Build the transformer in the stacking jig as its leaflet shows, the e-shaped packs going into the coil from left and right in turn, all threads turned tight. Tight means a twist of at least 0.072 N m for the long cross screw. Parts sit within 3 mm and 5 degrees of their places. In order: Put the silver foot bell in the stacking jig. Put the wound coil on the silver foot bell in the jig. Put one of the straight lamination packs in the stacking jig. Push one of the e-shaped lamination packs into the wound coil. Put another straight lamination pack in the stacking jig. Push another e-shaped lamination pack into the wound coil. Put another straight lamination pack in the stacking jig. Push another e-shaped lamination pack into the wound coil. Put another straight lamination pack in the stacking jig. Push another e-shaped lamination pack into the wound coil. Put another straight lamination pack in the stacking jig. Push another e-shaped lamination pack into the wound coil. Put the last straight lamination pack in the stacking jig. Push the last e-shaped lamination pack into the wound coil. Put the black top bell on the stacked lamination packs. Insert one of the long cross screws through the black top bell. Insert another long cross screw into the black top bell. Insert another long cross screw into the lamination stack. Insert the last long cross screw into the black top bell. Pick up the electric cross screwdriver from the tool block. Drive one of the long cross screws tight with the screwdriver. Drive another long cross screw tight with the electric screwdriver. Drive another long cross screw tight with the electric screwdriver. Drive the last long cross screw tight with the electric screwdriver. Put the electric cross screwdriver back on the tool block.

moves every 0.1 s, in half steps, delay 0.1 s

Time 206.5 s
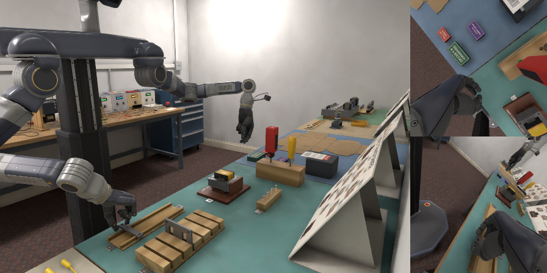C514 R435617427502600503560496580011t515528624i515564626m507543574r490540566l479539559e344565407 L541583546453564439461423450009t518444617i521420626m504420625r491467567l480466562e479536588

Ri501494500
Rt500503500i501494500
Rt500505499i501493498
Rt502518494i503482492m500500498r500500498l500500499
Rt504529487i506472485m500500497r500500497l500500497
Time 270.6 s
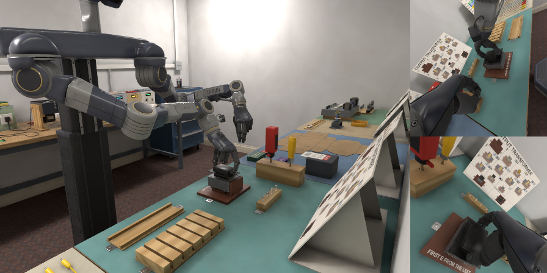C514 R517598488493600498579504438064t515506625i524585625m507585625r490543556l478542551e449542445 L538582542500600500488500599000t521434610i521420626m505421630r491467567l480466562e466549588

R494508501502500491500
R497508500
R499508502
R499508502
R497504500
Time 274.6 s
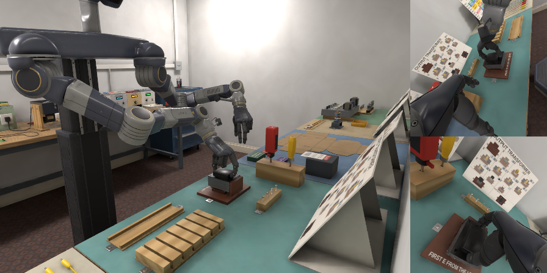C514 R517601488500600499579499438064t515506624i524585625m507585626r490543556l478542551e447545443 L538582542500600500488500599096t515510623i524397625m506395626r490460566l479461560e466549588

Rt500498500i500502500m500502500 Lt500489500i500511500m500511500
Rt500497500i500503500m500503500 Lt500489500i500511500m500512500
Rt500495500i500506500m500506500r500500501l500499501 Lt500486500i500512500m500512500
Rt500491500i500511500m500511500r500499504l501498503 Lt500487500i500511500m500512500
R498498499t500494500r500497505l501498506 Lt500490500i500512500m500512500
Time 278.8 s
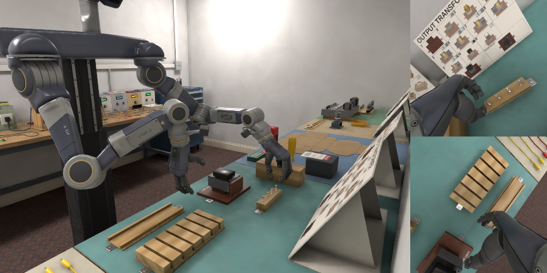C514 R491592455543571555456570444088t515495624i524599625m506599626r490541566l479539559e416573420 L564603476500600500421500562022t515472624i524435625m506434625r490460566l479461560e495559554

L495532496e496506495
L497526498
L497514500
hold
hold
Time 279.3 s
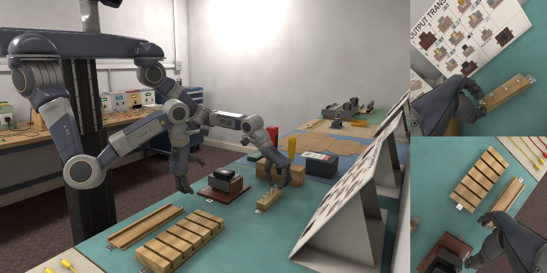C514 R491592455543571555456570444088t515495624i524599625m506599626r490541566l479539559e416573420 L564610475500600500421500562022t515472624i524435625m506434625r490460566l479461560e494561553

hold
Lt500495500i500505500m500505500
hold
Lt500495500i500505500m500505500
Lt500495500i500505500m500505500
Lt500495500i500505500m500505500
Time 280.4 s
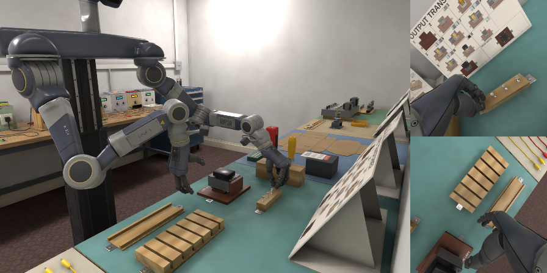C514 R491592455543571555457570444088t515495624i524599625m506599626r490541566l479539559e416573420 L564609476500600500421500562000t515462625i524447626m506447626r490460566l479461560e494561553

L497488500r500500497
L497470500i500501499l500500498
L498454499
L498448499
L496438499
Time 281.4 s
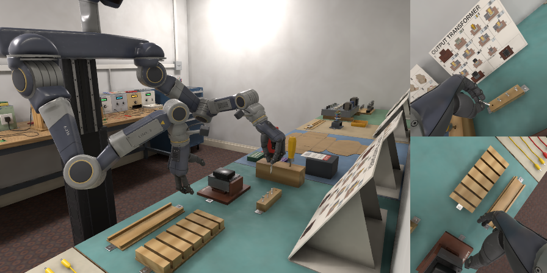C514 R491592455543571555456570444088t515495624i524599625m506599626r490541566l479539559e416573420 L556584476501600500421500562001t515462625i524446625m506445625r490460563l479461557e498554557

L392496499e461530518
L390502501e459532514
L395502502e460530509
L402504500e462528506
L423512498e466522504
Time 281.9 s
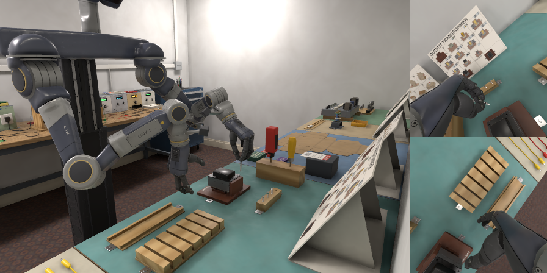C514 R490592455543571555456570444088t515495624i524599625m506599626r490541566l479539559e416573420 L528583476501600500421501562001t515462625i524446625m506445625r490460563l479461557e487561562

L457526500e472518504
L484526501
L496514499
hold
hold
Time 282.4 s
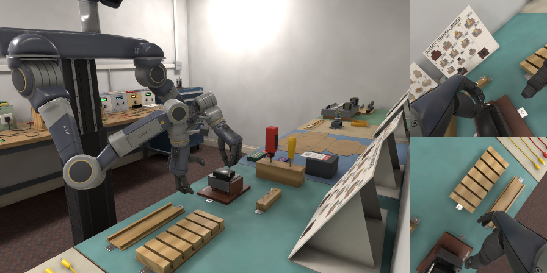C514 R491592455543571555456570444088t515495624i524599625m506599626r490541566l479539559e416573420 L520588476500600500421500562001t515462625i524446625m506445625r490460563l479461557e481566563

hold
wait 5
L495510504502500497500
L494520505503500492500
L493520502
L494516501
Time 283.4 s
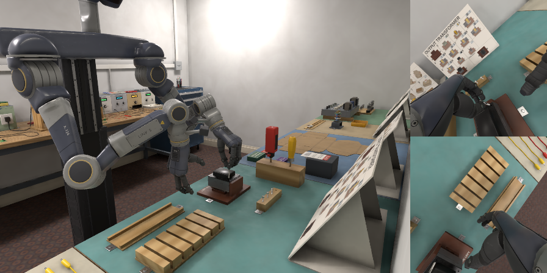C514 R491592455543571555456570444088t515495624i524599625m506599626r490541566l479539559e416573420 L520591476503600502421502562001t515462625i524446625m506445625r490460563l479461557e478567564

L497514500
L497512500
L497512500
L497512500
Lt500498499r500499499
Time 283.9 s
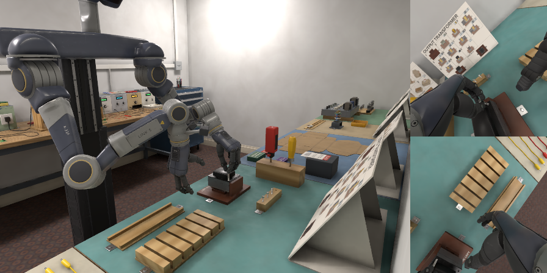C514 R491592455543571555457570444088t515495624i524599625m506599626r490541566l479539559e416573420 L519595477503600502421502562000t515461624i524446625m506446625r490460563l479461557e476568564

Li500501500
Lm500501500
hold
hold
L497488500500496500500
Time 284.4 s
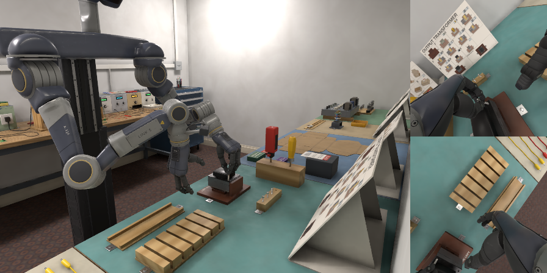C514 R491592455543571555457570444088t515495624i524599625m506599626r490541566l479539559e416573420 L520595477503600502421502562000t515459623i524447625m506447625r490459562l479461557e476568564

L497480500500492500500
L496482499500488500500
L497488498500484500500
L498492499501482498500
L497492500501482498500
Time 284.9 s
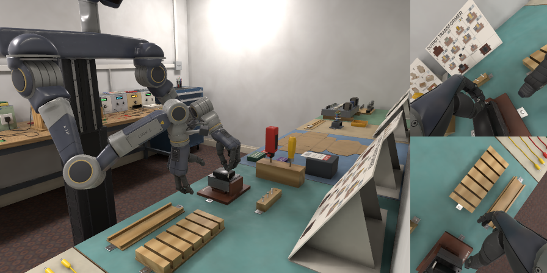C514 R491592455543571555457570444088t515495624i524599625m506599626r490541566l479539559e416573420 L519592476503600502416501555000t515459623i524447625m506447625r490459562l479461557e477569561

L497492500500482500500
L498492499500482500500
L498494499500482500500
L497494500500484500500
hold
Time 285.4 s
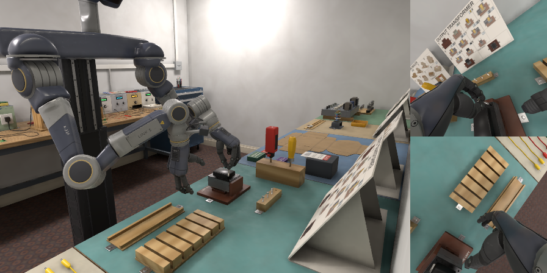C514 R491592455543571555457570444088t515495624i524599625m506599626r490541566l479539559e416573420 L519590476503600502408501538000t515459623i524447625m506447625r490459562l479461557e478572555

L497498500501496498500
L497498500
L497498500500500500500
hold
hold
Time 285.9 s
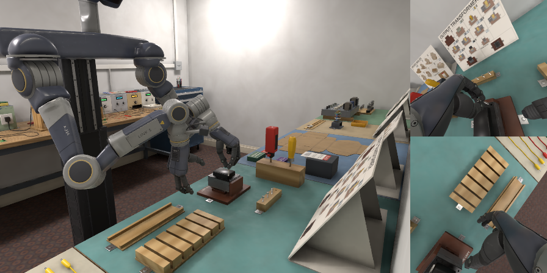C514 R491592455543571555457570444088t515495624i524599625m506599626r490541566l479539559e416573420 L519590476503600503406502535000t515459623i524447625m506447625r490459562l479461557e478572555

hold
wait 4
L496508499502500494500
L494518498506500489500
L491522498508500486500
L491520498507500488500
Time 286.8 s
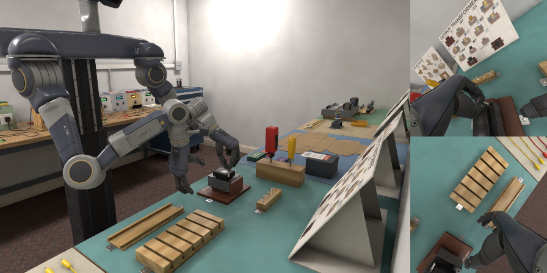C514 R491592455543571555457570444088t515495624i524599625m506599626r490541566l479539559e416573420 L519593476508600506407505536000t515459623i524447625m506447625r490459562l479461557e476573555

L494516501503500492500
L497514500
L497514500
L497512500
L497510500e504496505
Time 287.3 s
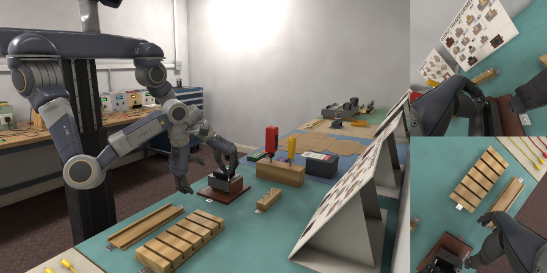C514 R490592455543571555457570444088t515495624i524599625m506599626r490541566l479539559e416573420 L519597476512599508407509536000t515459623i524447625m506447625r490459562l479461557e475573556

L497510500
hold
hold
hold
L498488499
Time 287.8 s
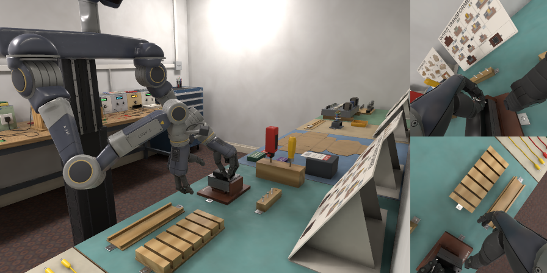C514 R491592455543571555457570444088t515495624i524599625m506599626r490541566l479539559e416573420 L519599477512599508407509536000t515459623i524447625m506447625r490459562l479461557e475572557

L498478499
L497474500
L497476500501500498500
L497486500
hold
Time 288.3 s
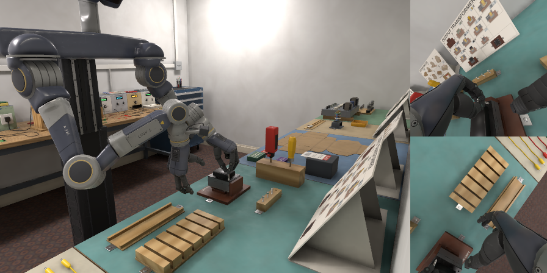C514 R491592455543571555457570444088t515495624i524599625m506599626r490541566l479539559e416573420 L519594477513599508407509536000t515459623i524447625m506447625r490459562l479461557e477572555

L497498500
hold
L497494500
L497478500
L502460507
L518460526
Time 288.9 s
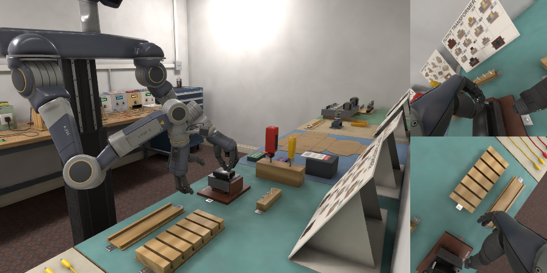C514 R491592455543571555457570444088t515495624i524599625m506599626r490541566l479539559e416573420 L519592477513599509407509536000t515459623i524447625m506447625r490459562l479461557e478572555

R498498503501500498500 L534472547
R499498524502504497500e502500501 L546484561
R499498547505506496500 L551490568
R500496566508510493500 L552492570e479476552
R500494578509512492500 L550494569e480474548
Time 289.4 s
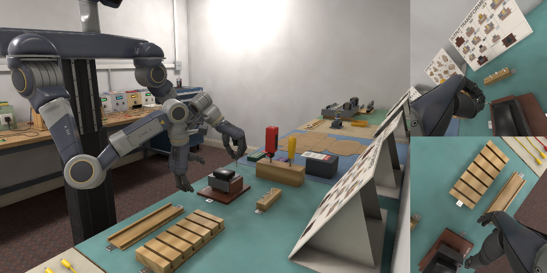C514 R491592460546569556456572446088t515495624i524599625m506599626r490541566l479539559e417573421 L529585489513599508407509536000t515459623i524447625m506447625r490459562l479461557e476569563

R499494583509512492500 L550494566e481478541
R498496584509510492500 L547494564e484482533
R503498584509510492500 L536494551e490484525
R510498581506510492500e510506556 L526494535
R522502576505508494500e508506575 L514496518
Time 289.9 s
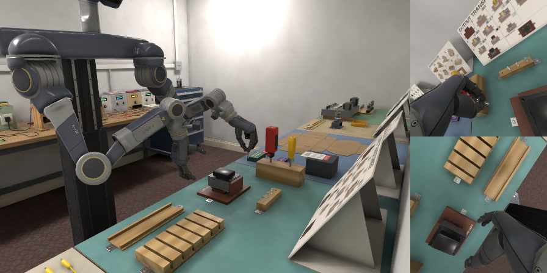C514 R492591482556561556457579457088t515495624i524599625m506599626r490541566l479539559e419574429 L542584506513599508407509536000t515459623i524447625m506447625r490459562l479461557e471563574

R533508571505504496500e512498575 L504498508
R545510566e525484562
R549512558e533476549
R543510536
R533508516
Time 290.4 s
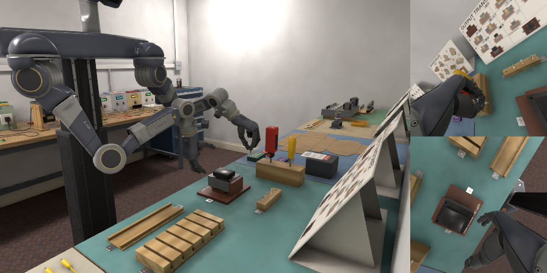C514 R503593502560558555457582461088t515495624i524599625m506599626r490541566l479539559e425571447 L544584509513599509407509536000t515459623i524447625m506447625r490459562l479461557e470562575

R519504502
R506500499
hold
hold
R498500499
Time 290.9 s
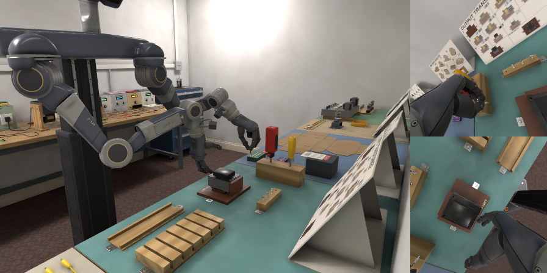C514 R508595504560558555458582461088t515495624i524599625m506599626r490541566l479539559e428569449 L544584509513599509407509536000t515459623i524447625m506447625r490459562l479461557e471562575

hold
hold
R500500497
R502500494
R504500495
R504500495
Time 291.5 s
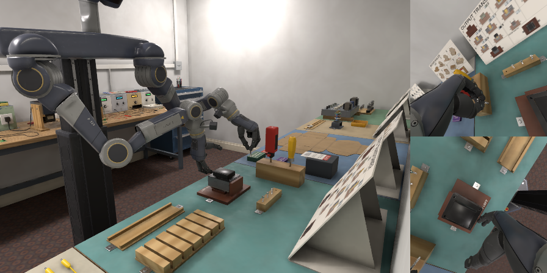C514 R508595503560558555458582461088t515495624i524599625m506599626r490541566l479539559e428569449 L544584509513599509407509536000t515459623i524447625m506447625r490459562l479461557e470562575

hold
R501498496
Ri500499500
hold
hold
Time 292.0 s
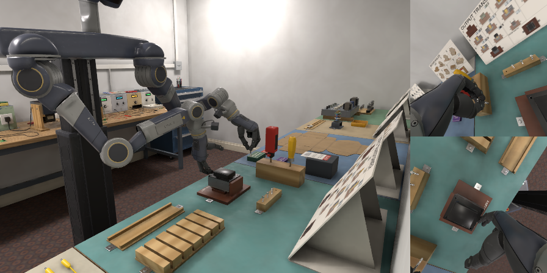C514 R509595502560558555457582461088t515495624i523598625m506599626r490541566l479539559e429568449 L544584509513599509407509536000t515459623i524447625m506447625r490459562l479461557e471562575

R480492500
R461484495
R450478474
R446476448 L494498495
R450478431 L482498481
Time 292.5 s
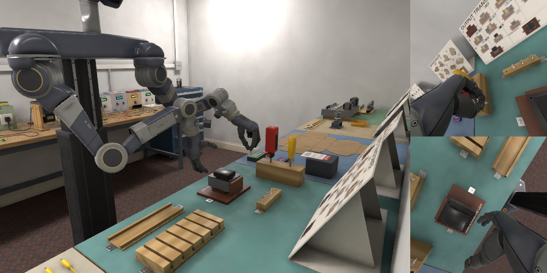C514 R502591498560557555458582461088t515495624i524598625m506599626r490541566l479539559e425572447 L544584509513599508407509536000t515459623i524447625m506447625r490459562l479461557e471562575

R456482426497498500500 L468500460
R465490422495494504500 L456500443
R475498418492492507500 L449502435
R485506415491490508500 L446502433e525516461
R491510414491488508500 L444502431e529514459
